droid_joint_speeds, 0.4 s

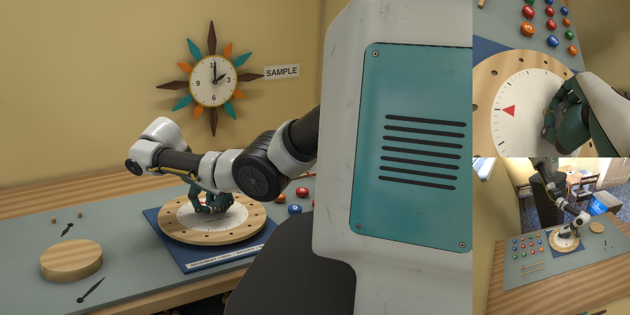R joints 38 18 46 -9 -115 140, 419 -471 40, 0 0 -100, -92 -39 0, 1, tips 18 35 107, 18 57 108, 6 45 62, -10 43 56, -22 41 51. Torso joints 451. Base. Camera -18 464 590, 35 -86 -37, -93 -37 0

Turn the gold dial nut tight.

[-0.74, -0.01, 1.11, -0.45, 0.51, -1.60, 0.92, 0.000, -0.013, 0.003, 0.000, 0.017, 0.003, 0.000, 0.000, 0.000, 0.000, 0.000, 0.000, 0.000, 0.000, 0.000, 0.000, 0.000, 0.000, 0.000]
